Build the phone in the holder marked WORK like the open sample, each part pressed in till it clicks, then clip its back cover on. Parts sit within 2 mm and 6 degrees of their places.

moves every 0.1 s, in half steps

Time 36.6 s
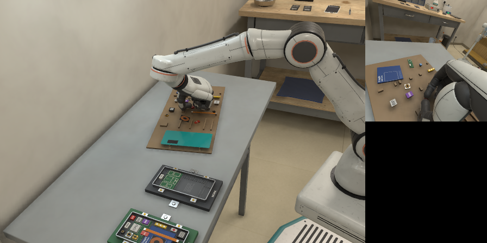C534 R502673525487595527591501541000t524553655i526580658m509562605r486557594l470555585e579587461

Rt501502498i501497497m500500497r500500497l500500497
Rt500502498m500500495r500500496l501500496
R503492500t500504498i500497499r500500496
R503486500t500504499m500500496r500500496l501501497
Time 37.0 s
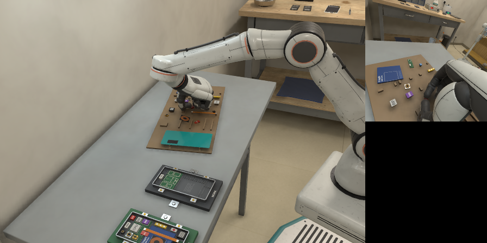C534 R502672525487595527591501541000t524552655i526579657m509562601r486557590l470556581e579587461

R503480500
R500478497m500500497r500501497l500501498
R496472479500494500500
R491466455500486500500
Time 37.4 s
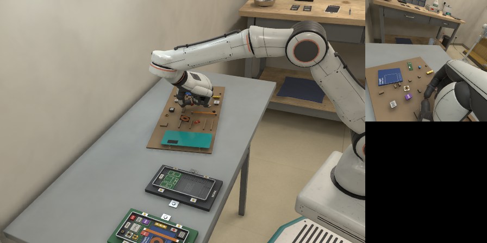C534 R501668523486595527590501543000t524552655i526579657m509562598r486558587l470557579e580586460

R486466426500480500500
R482470408501478499500
R479478397501480499500
R479482397500480500500
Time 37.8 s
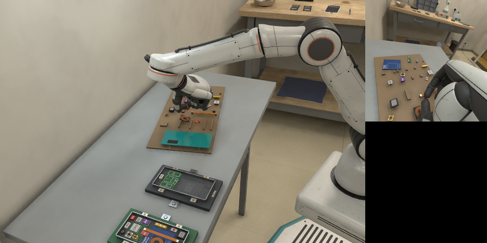C534 R497662504483595525583500556000t524552655i526579657m509562597r486558587l470557579e584582452

R477486395499480501500
R479490394497480500500
R477496393499480499500
R476496394500480500500
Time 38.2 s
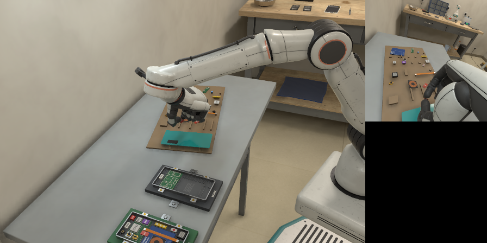C534 R491660481480595522573500568000t524552655i526579657m509562597r486558587l470557579e585581443

R476500391499478501500
R477502393497478500500
R476504394497478500500
R476508397499478501500
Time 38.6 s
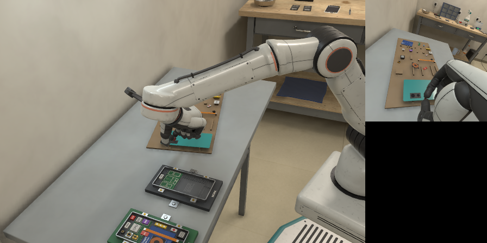C534 R486660457477595519561499579000t524552655i526579657m509562597r486558587l470557579e584582435

R477514398499478501500
R480518407497480500500
R484520428497482500500
R489520452499484501500
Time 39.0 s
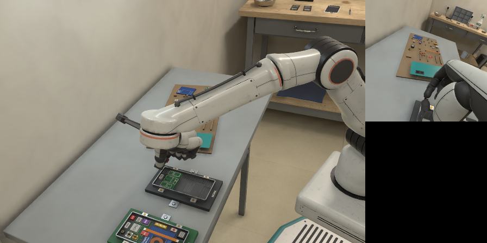C534 R481664437475596515549499587000t524552655i526579657m509562597r486558587l470557579e582585428

R494518477499490501500
R500514494
hold
hold
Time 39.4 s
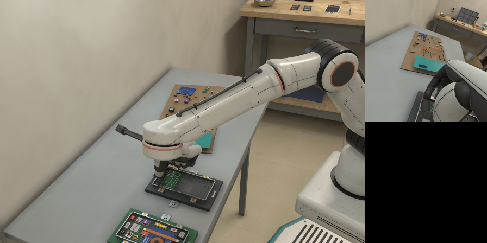C534 R480668433474595514545499589000t524552655i526579657m509562597r486558587l470557579e582586426

hold
hold
R501504501499502501500
R503508503499502504500
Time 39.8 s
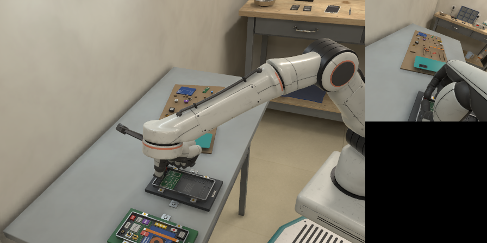C534 R480668434473595513546501589000t524552655i526579657m509562597r486558587l470557579e582586426

R503508503
R503502500
hold
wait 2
Rt500502499i500498499
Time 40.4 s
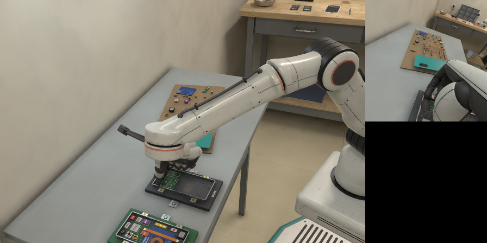C534 R480669434472595513546501589000t524552655i526579657m509562597r486558587l470557579e582585427

Rt499500500i500499500
Rt500499500i500501500
Rt500498500i500502500
Rt501497500i500503500
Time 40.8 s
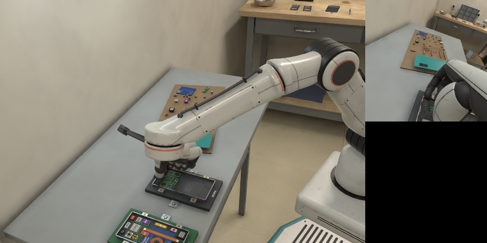C534 R480669434472595513546501589000t524551655i526580657m509562597r486558587l470557579e582585427

Rt500493500i499508500m500500503r500500503l500500502
Rt500488500i498512499m500499505l500499503
Ri499512499l501498504
Ri499507499m499500503r499500503l501499503
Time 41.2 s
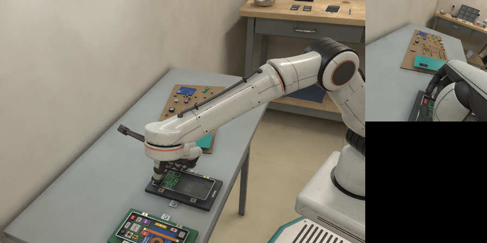C534 R480669434472595513546501589016t524540655i524593657m509561602r486558590l470555582e582585427

Rt500498499m499501503r499500503l500500503
Rm500501503
Rr500499502l500500501
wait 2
R501492501
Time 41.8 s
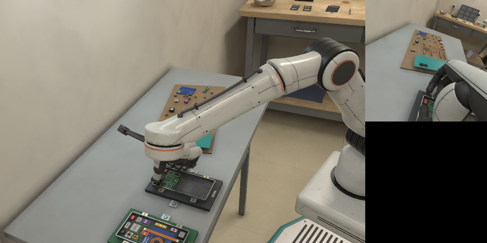C534 R480669434472595513546501589018t524538654i524595656m509562605r486557593l469555585e582585427

R501486501
R504482507500496500500
R510482516499488499500
R516482533499478496500
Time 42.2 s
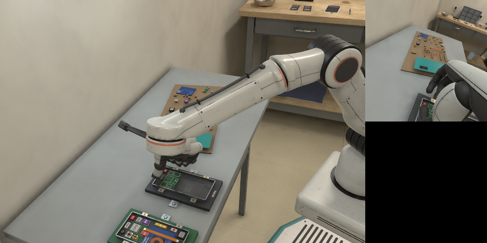C534 R480667435472595513544501590018t524539654i524595656m509562605r486557594l469555585e585583428

R523482548499470496500
R528482562499464496500
R531482571500464497500
R534484576500464497500
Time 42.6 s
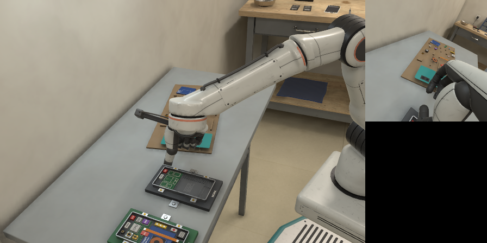C534 R486663447473596504518501598018t524539654i524595656m509562605r486557594l469555585e598574436

R535488578500464494500
R537490582500462494500
R538490583501462496500
R540490588503464497500
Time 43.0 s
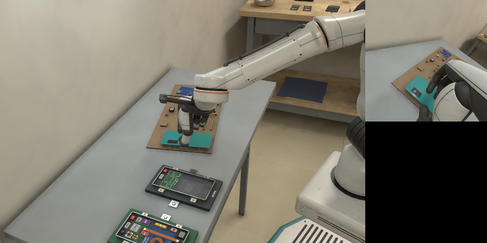C534 R493661464477597496489501599018t524539654i524595656m509562605r486557594l469555585e615568443

R540492588503464497500
R538496586501464496500
R538496586504464496500
R537498588504466496500
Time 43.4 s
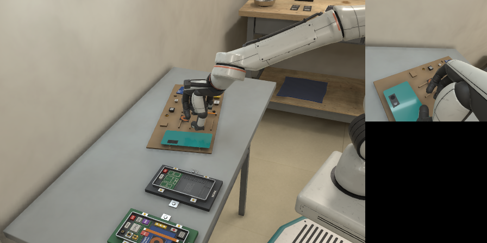C534 R501660483482598491461501592018t524539654i524595656m509562605r486557594l469555585e628566446

R538498586503466497500
R535500581503466497500
R533498575504470499500
R530500569504472499500
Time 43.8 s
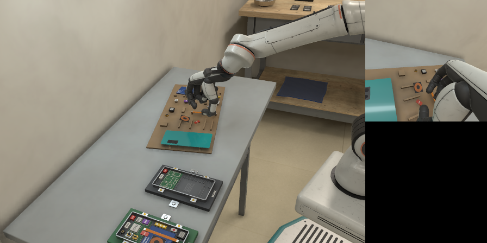C534 R509661500487598489439501579018t524539654i524595656m509562605r486557594l469555585e632566446

R528502565504474499500
R528502562504474499500
R527502561504474499500
R527502561504472499500
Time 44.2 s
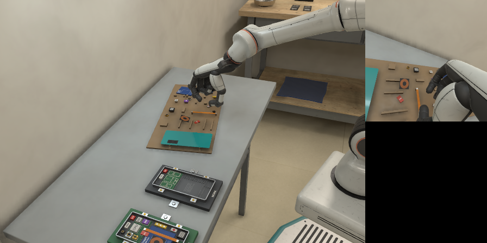C534 R515661514490599489424500565018t524539654i524595656m509562605r486557594l469555585e630566448

R527506561503472497500
R528508562503470497500
R530510564504468499500
R530512564504466501500
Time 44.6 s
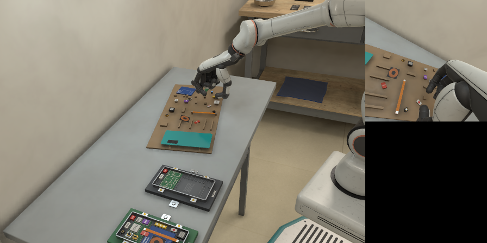C534 R520663526494599489413500549018t524539654i524595656m509562605r486557594l469555585e625567454

R527514558503466500500
R523516551504468499500
R516514533504474499500
R510514518503484500500
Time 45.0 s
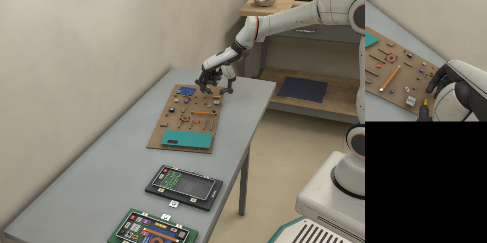C534 R525667538497600491403500525018t524539654i524595656m509562605r486557594l469555585e620569464

R506512506
R503510500500498500500
hold
hold
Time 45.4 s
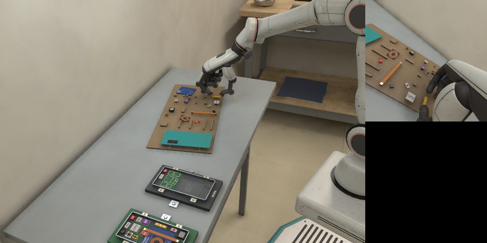C534 R526669539498600491402500521018t524539654i524595656m509562605r486557594l469555585e619570465

R501498499
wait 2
R501502499
R503506500501500499500
R503508500
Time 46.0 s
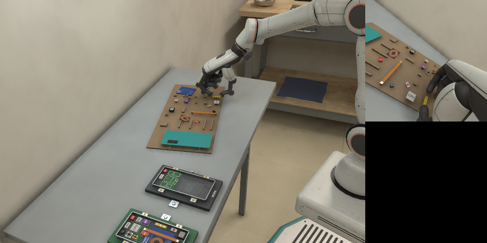C534 R526670539498600492402500521018t524539654i524595656m509562605r486557594l469555585e619570465

R501508499
R501506499
R501502499
R501500499
hold
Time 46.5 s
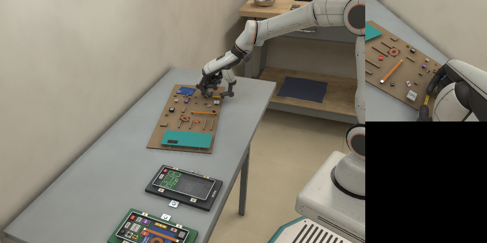C534 R526671539498600492402500521018t524539654i524595656m509562605r486557594l469555585e619570466

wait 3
Rt500503500i500497500
Rt501505500i501495500
hold
Ri500495500
